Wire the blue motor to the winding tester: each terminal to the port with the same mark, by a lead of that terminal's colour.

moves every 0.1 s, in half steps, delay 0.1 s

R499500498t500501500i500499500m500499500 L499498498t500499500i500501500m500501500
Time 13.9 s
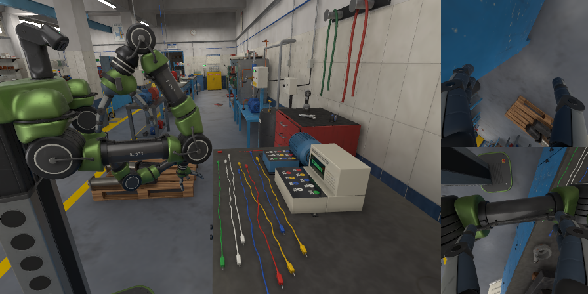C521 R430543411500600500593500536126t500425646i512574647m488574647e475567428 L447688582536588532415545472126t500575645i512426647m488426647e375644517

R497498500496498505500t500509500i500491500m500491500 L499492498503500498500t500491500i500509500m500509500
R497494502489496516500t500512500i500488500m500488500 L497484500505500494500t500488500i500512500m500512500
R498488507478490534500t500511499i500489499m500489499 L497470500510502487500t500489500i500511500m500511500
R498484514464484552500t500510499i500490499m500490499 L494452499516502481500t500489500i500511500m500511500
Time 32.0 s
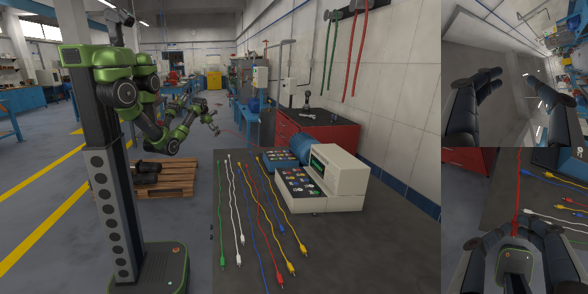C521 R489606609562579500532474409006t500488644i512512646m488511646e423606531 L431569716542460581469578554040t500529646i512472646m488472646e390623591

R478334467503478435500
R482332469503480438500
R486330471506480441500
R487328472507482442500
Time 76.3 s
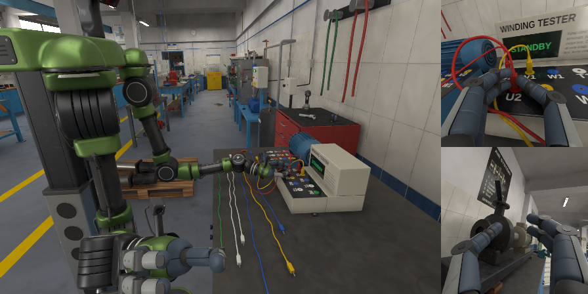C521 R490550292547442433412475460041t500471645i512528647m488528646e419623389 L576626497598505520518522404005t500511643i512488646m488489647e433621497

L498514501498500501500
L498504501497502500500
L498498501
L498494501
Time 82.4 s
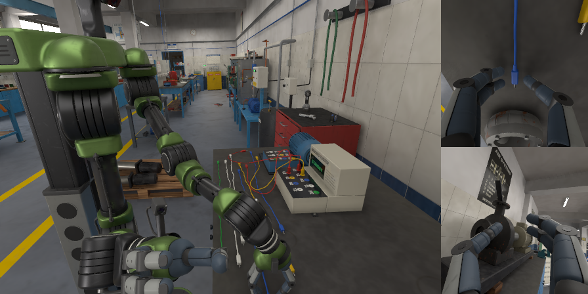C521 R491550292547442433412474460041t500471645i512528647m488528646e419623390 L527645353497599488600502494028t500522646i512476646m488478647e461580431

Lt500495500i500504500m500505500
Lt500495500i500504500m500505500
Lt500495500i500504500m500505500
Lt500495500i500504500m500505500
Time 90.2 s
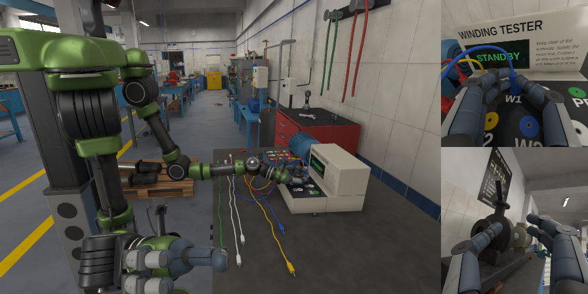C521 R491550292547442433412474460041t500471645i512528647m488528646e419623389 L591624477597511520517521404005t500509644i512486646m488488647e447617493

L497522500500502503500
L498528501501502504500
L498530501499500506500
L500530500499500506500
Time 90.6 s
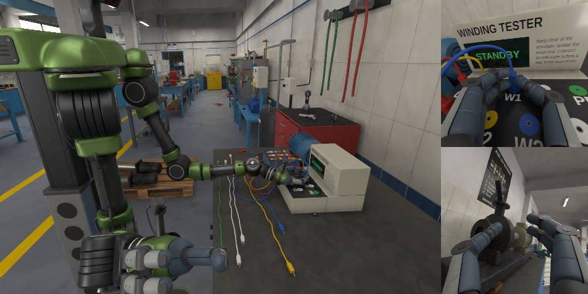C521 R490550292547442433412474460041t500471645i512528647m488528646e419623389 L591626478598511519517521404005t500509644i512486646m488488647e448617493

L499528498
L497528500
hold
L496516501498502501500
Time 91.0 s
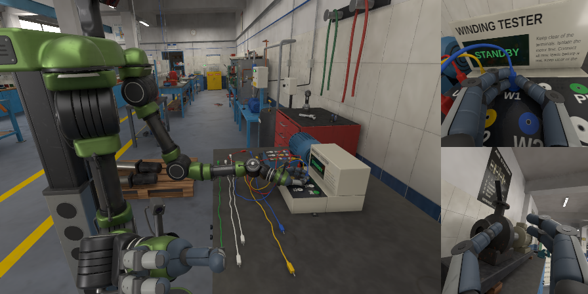C521 R490550292547442433412475460041t500471645i512528647m488528646e419623389 L591626477597511520517521404005t500509643i512485646m488487647e448617492

L496506501497502500500
L496502501
L496498501
hold
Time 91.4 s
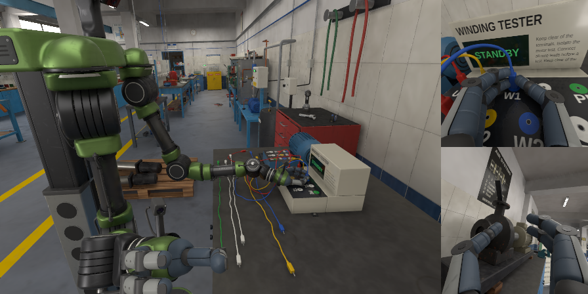C521 R491550292547442433412474460041t500471645i512528647m488528646e419623389 L591626477598510519517521404005t500509643i512486646m488487647e448617493

L496498501
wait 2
Lt500478487i500519492m500523489
Lt500487493i500512495m500514493
Lt500505500i500497500m500498498
L497498500t500518502i500487501m500486499
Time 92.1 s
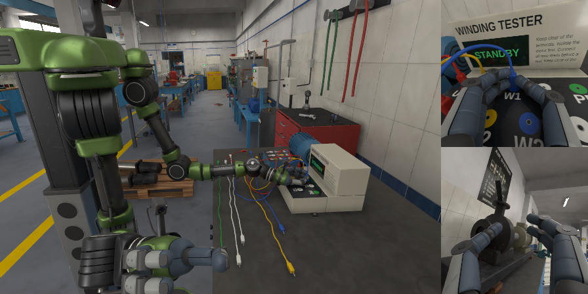C521 R491550292547442433412474460041t500471645i512528647m488528646e419623389 L591626477598511519516520403006t500510644i512486646m488487647e447617493

Lt500520502i500486501m500484500
Li500488501
Lt500506500i500495500m500494500
Li500499500m500499500
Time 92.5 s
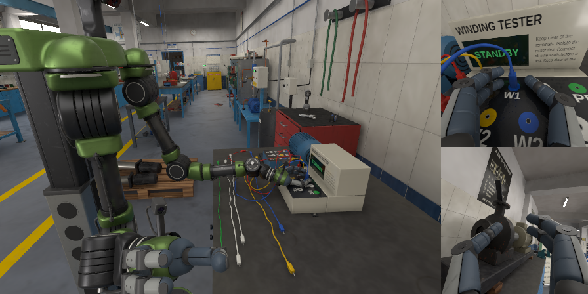C521 R491550292547442433412474460041t500471645i512528647m488528646e419623389 L591626477598511519516520403040t500529645i512472647m488472647e447617493

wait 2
L496498501
L479492496499500496500
L458484487497500492500
L430470463484500485500
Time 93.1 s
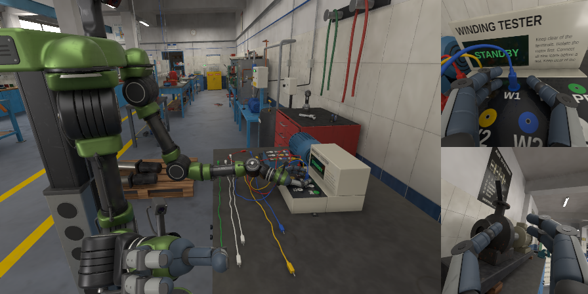C521 R491550292547442433412474460041t500471645i512528647m488528646e419623389 L589626477598510519516520403040t500529645i512472647m488472647e445618493

L409460439467498482500
L405460417448498484500
L409466406434496489500
L423474401424496495500
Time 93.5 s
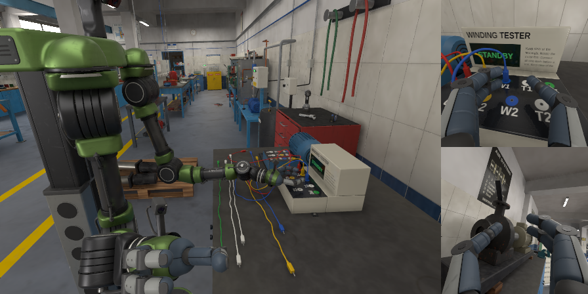C521 R491550292547442433412474461041t500471645i512528647m488528646e419623389 L576620467598506518518500402040t500529645i512472647m488472647e433621492

L433480398418496501500
L439488393414494509500
L443496390413494518500
L447502387414492525500
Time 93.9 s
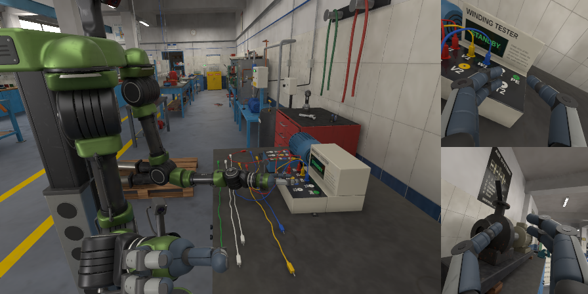C521 R491550292547442433412474460041t500471645i512528647m488528646e419623389 L566617450597515517521458412040t500529645i512472647m488472647e428622490

L452504386414492532500
L457506380416490538500
L461510374416488545500
L463512368418486551500
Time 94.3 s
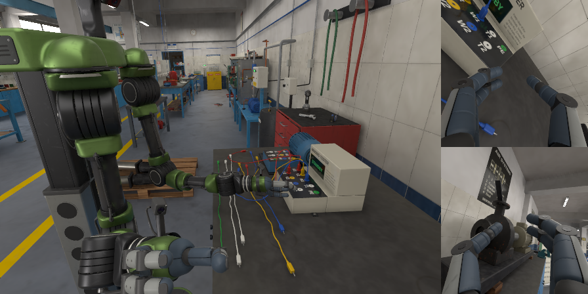C521 R491550292547442433412474460041t500471645i512528647m488528646e419623389 L559619432592537509535427442040t500529645i512472647m488472647e431621484

L465514364422484559500
L467516362429482566500
L468520361438482574500
L469526363450480580500
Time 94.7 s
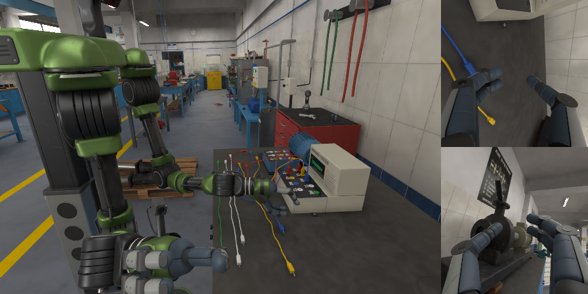C521 R491550292547442433412474460041t500471645i512528647m488528646e419623389 L554622410575565495563426479040t500529645i512472647m488472647e440616472

L472534366461480587500
L477546377476478591500
L481558389491480594500
L487560417501482584500
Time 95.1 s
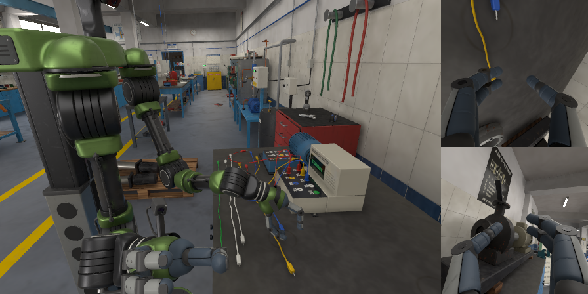C521 R491550292547442433412474460041t500471645i512528647m488528646e419623389 L549629388539591485592460500040t500529645i512472647m488472647e455603454

L490554447509486568500
L492542476510490547500
L492528493508494531500
L494516499
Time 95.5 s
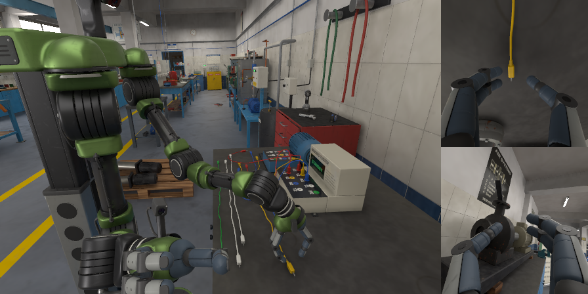C521 R491550292547442433412474460041t500471645i512528647m488528646e419623390 L548638379505599491600496507040t500529645i512472647m488472647e467588444

hold
hold
hold
hold
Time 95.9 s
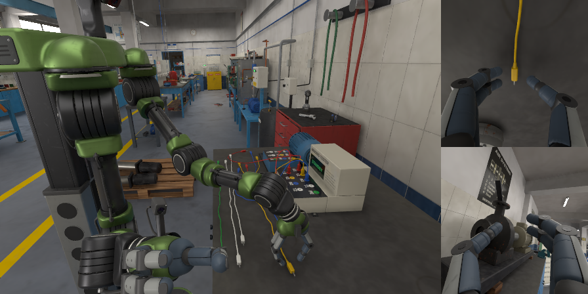C521 R491550292547442433412474460041t500471645i512528647m488528646e419623390 L547640379500600492600501508040t500529645i512472647m488472647e468586443

L497512502t500498500i500503500m500502500
L497524502501502502500t500496500i500505500m500505500
L497534502t500496500i500505500
L497534502t500496500i500505500m500505500
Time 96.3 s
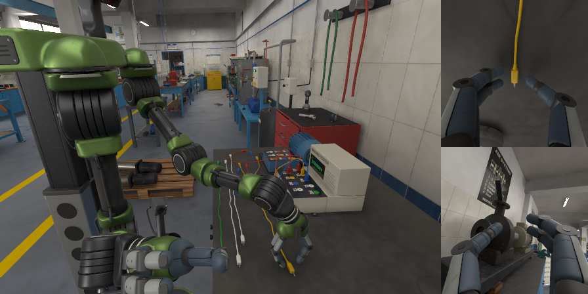C521 R491550292547442433412474460041t500471645i512528647m488528646e419623390 L547643379499600493600501507033t500526645i512476647m488476647e468586443

L497524502498500501500t500496500i500505500m500505500
Lt500496500i500505500m500505500
Lt500496500i500505500m500505500
Lt500496500i500505500m500505500
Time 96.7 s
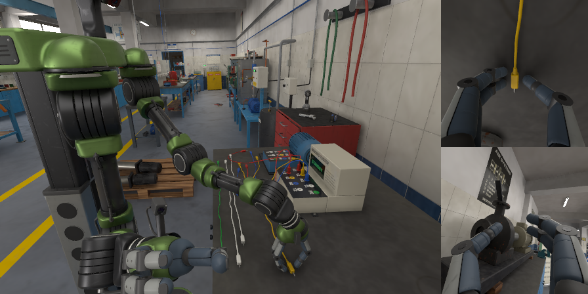C521 R491550292547442433412474460041t500471645i512528647m488528646e419623390 L547646379499600492600502507023t500522645i512481647m488481647e469585443

Lt500496500i500505500m500505500
Lt500496500i500505500m500505500
Lt500496500i500505500m500505500
Lt500496500i500505500m500505500
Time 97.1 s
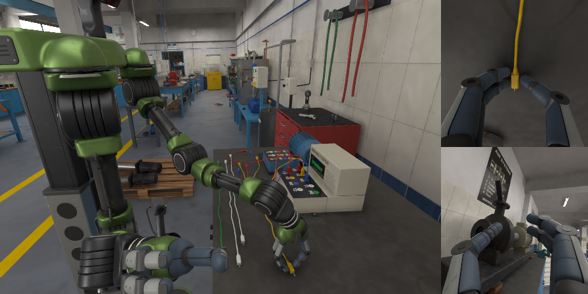C521 R491550292547442433412474460041t500471645i512528647m488528646e419623390 L547646379499600492600502507013t500517645i512486646m488487647e469585443

L498502504t500496500i500504500m500505500
Lt500501500i500505500m500502500
Lt500497499i500503499m500503499
Lt500489495i500508497m500509496
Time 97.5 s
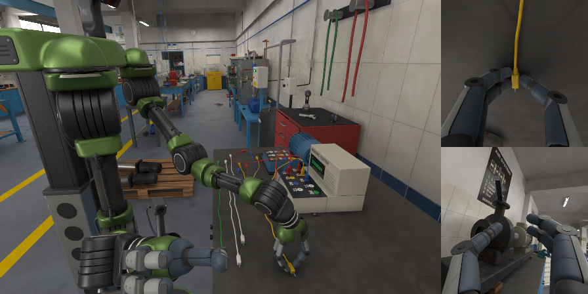C521 R491550292547442433412474460041t500471645i512528647m488528646e419623390 L547646379499600492600502507010t500516645i512489647m488489647e469585443

Lt500481491i500513494m500514493
Lt500480490i500514493m500516492
hold
Lt500483492i500514494
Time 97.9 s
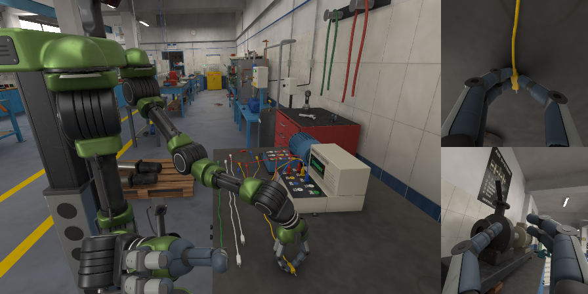C521 R491550292547442433412474460041t500471645i512528647m488528646e419623389 L547646379499600492600502507006t500513644i512489645m488491646e469585443

hold
hold
L500490503498502491500
L498476504494504482500
L497450510488508464500t500485494i500513495m500514494
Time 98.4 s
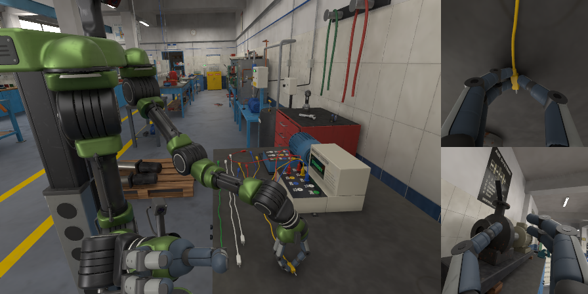C521 R491550292547442433412474460041t500471645i512528647m488528646e419623390 L547645379502600491600499506006t500513644i512489646m488491646e467588444

L494426519483512448500t500489496i500510496m500511495
L496410538484518429500t500488496i500511496m500512495
L496400558489522418500t500485494i500512495m500513494
L501400577499522413500t500483492i500514494m500515493
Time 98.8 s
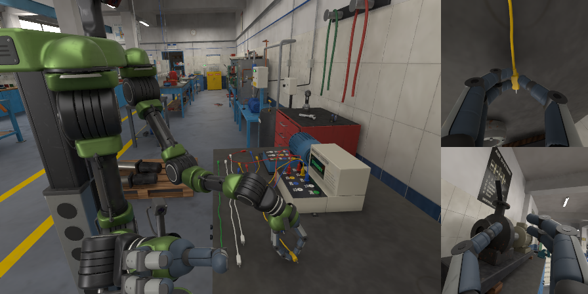C521 R491550292547442433412474460041t500471645i512528647m488528646e419623390 L548633383533593482594467500006t500513644i512489646m488491646e455604454

L504406595511522412500t500482492
L509416608523520415500
L513426620535518416500t500483492
L516438628545514424500
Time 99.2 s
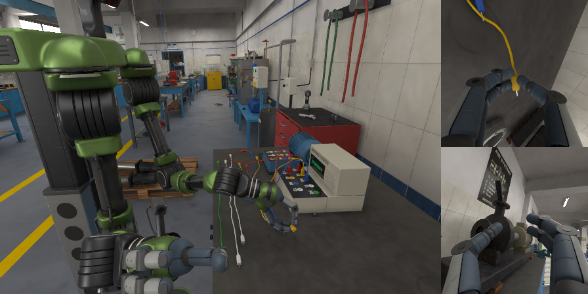C521 R491550292547442433412474460041t500471645i512528647m488528646e419623389 L551619398569570483569429485004t500512644i512492645m488490646e441615470

L518448634553512428500
L521456637562510433500
L521464637569508438500
L522472636574504445500
